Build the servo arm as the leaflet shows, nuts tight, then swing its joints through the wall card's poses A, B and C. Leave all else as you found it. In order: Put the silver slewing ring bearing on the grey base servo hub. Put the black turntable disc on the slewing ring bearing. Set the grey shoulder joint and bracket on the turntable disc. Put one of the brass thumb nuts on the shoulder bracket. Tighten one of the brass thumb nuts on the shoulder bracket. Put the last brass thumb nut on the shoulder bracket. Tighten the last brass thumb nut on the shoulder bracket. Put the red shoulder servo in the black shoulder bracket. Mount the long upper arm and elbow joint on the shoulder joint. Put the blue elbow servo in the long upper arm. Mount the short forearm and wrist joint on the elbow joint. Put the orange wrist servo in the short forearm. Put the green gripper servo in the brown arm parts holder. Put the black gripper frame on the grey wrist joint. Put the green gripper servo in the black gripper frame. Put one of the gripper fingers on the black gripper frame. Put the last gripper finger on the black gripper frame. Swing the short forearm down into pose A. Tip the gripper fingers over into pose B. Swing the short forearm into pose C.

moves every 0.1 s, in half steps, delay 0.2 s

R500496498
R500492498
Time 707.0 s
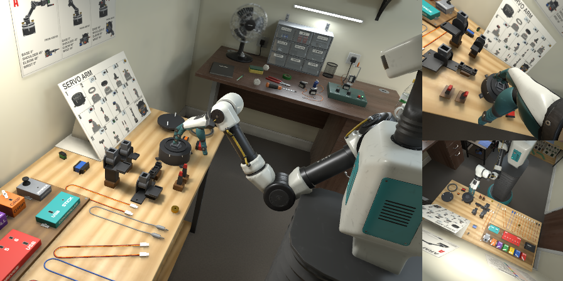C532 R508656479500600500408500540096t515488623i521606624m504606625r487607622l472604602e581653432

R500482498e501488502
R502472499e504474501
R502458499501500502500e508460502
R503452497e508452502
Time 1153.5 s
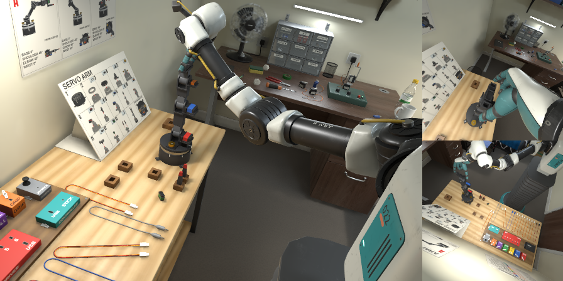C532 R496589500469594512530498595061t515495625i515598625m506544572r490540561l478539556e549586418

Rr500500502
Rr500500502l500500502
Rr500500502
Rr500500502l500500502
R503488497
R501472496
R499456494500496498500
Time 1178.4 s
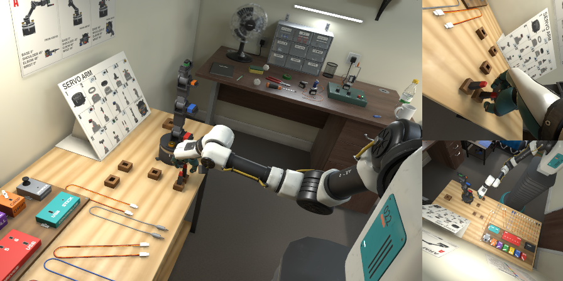C532 R506672466508594533403500525021t515522624i515572626m506543574r490541566l478539559e594626403

R500496498t501509498i501489498m500500498r500500498l501501499
Rt500505500i500494500m500501500r500499500l501500500
Rt500504500i500496500m500500501
Rt499501501i499498501m500500501r500500501
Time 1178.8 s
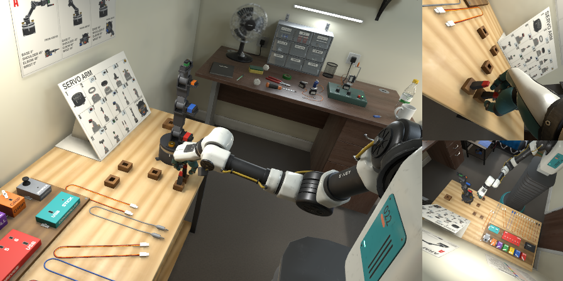C532 R506673466508594533403499525013t516526624i516565625m506544573r490540565l479539559e593626403

Rt500503500i500496500
Rt500504500i500495500
Rt500505500i500494500
Ri500495500
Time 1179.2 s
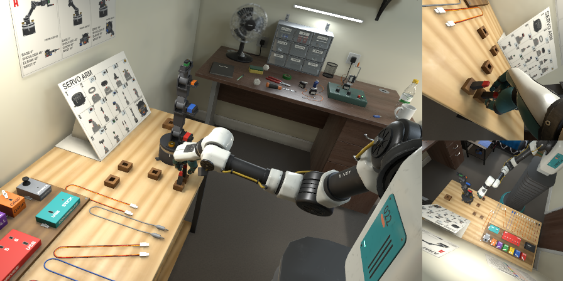C532 R506673466508594533403499525009t515529624i516562626m506544574r490540566l479539559e593626403

Rt500504500i501494500
Rt500502499i501497499
Rt501509497i502490496m500500498r500500498l500501499
Rt501516495i502484494m500500497r500500497l500500497
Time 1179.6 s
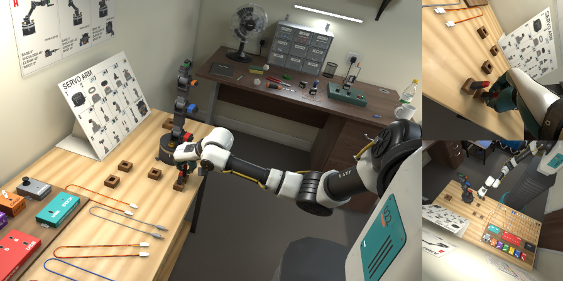C532 R506673466508594533403499525004t515531625i516558626m506544574r490540566l479539559e593626403

Rt502519494i503482493m500500497r500500497l501500497
Ri503483493m500500497r500500497l501501497
Ri503482493m500500497r500500497l501501497
Rm500500497r500500497
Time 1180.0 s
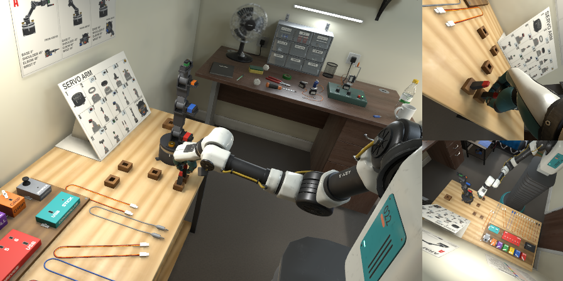C532 R506673466508594533403499525002t515533624i516557626m506544571r490540563l479539556e593626403

Rm500500497r500500497l500500498
hold
Rm500500497r500501497l500500498
R500482498
R500466498m500500497l500501498
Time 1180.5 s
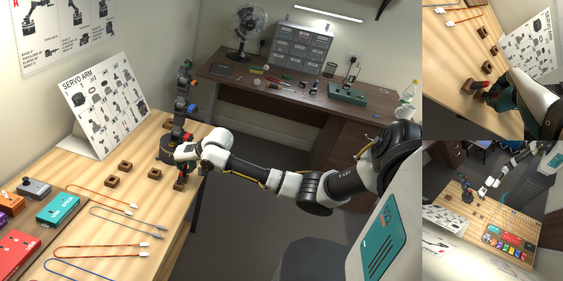C532 R506673466508594533403499525003t515533624i516556626m506544567r490540559l479540553e593626403

R500450500
R498444501m500501498r499501499
R494424509
R490404516500502500500
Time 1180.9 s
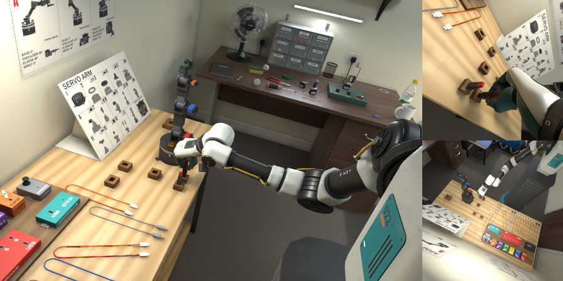C532 R506666466508594534403499525003t515533624i516556626m506544564r490541557l478541551e595624406

R489388520m500500499r500502499l500501500
R491384520500502500500
R497380522500502498500
R501378523
